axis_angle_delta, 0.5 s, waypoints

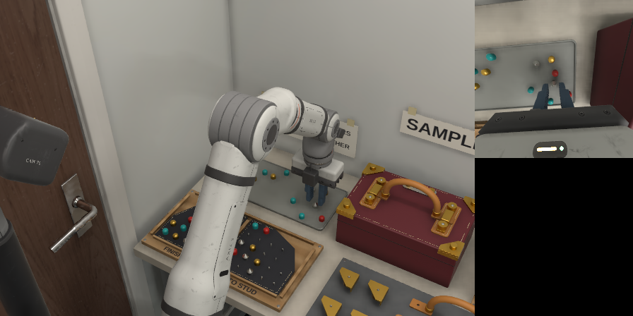R 608 1 836, 0 0 -100, -4 -100 0, 20. Camera -344 -394 1849, 64 41 -65, 50 -86 -5

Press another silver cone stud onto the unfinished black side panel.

position: 0.0 0.0 -1.8; rotation: 0.79 -0.61 -0.05 0.1
